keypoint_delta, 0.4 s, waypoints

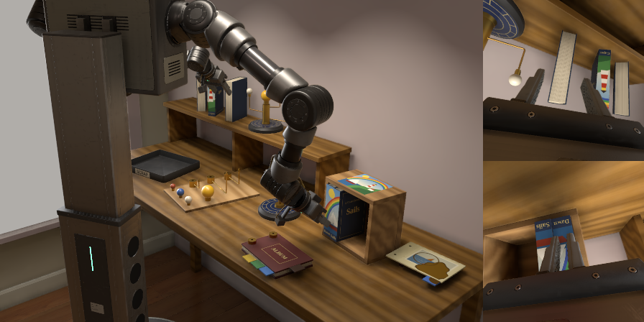R 256 720 1398, 62 69 36, -51 0 86, 13. L -79 448 2000, 39 70 59, -84 0 54, 61. Base. Camera 788, 0 35 94, 100 0 0

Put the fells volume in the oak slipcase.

R465492480500499501500499501 L528529542498499499499499501 B500500500
